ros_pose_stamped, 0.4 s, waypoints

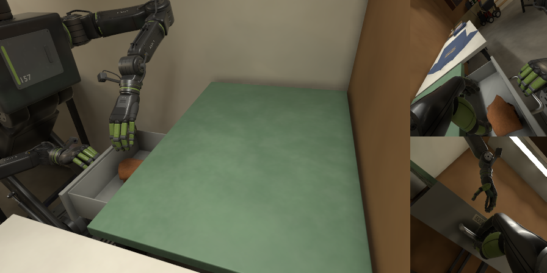R 280 -24 701, 81 12 -57, 56 10 82, 0, tips 16 40 123, 21 52 124, 5 48 125, -12 54 121, -27 56 109. L 395 14 821, 2 -4 -100, -27 96 -4, 76, tips 15 -1 124, 21 -92 126, 4 -92 125, -12 -93 122, -27 -91 109. Base. Camera 974 -471 1271, -43 72 -55, 88 47 -7
right_pose: {position: {x: 0.2799, y: -0.0241, z: 0.7014}, orientation: {x: 0.574, y: 0.675, z: 0.350, w: 0.305}}
right_gripper: {position: 0.0000}
right_thumb: {thumb_x: 0.0163, thumb_y: 0.0405, thumb_z: 0.1230}
right_index: {index_x: 0.0212, index_y: 0.0516, index_z: 0.1243}
right_middle: {middle_x: 0.0052, middle_y: 0.0484, middle_z: 0.1248}
right_ring: {ring_x: -0.0119, ring_y: 0.0537, ring_z: 0.1212}
right_little: {little_x: -0.0270, little_y: 0.0557, little_z: 0.1092}
left_pose: {position: {x: 0.3947, y: 0.0142, z: 0.8210}, orientation: {x: -0.135, y: 0.991, z: -0.019, w: 0.009}}
left_gripper: {position: 0.0758}
left_thumb: {thumb_x: 0.0146, thumb_y: -0.0013, thumb_z: 0.1242}
left_index: {index_x: 0.0212, index_y: -0.0918, index_z: 0.1256}
left_middle: {middle_x: 0.0040, middle_y: -0.0924, middle_z: 0.1251}
left_ring: {ring_x: -0.0125, ring_y: -0.0928, ring_z: 0.1218}
left_little: {little_x: -0.0271, little_y: -0.0909, little_z: 0.1085}
base: {forward: 0.0000, left: 0.0000, turn_left: 0.000}

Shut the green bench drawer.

right_pose: {position: {x: 0.2797, y: -0.0249, z: 0.7018}, orientation: {x: 0.578, y: 0.672, z: 0.353, w: 0.300}}
right_thumb: {thumb_x: 0.0191, thumb_y: 0.0725, thumb_z: 0.1060}
right_index: {index_x: 0.0195, index_y: 0.0368, index_z: 0.1171}
right_middle: {middle_x: 0.0043, middle_y: 0.0430, middle_z: 0.1214}
right_ring: {ring_x: -0.0111, ring_y: 0.0472, ring_z: 0.1178}
right_little: {little_x: -0.0267, little_y: 0.0505, little_z: 0.1078}
left_pose: {position: {x: 0.3940, y: 0.0144, z: 0.8714}, orientation: {x: -0.134, y: 0.991, z: -0.018, w: 0.008}}
left_gripper: {position: 0.0757}
left_thumb: {thumb_x: 0.0146, thumb_y: -0.0011, thumb_z: 0.1242}
left_index: {index_x: 0.0212, index_y: -0.0919, index_z: 0.1256}
left_middle: {middle_x: 0.0040, middle_y: -0.0926, middle_z: 0.1251}
left_ring: {ring_x: -0.0124, ring_y: -0.0930, ring_z: 0.1218}
left_little: {little_x: -0.0277, little_y: -0.0940, little_z: 0.1072}
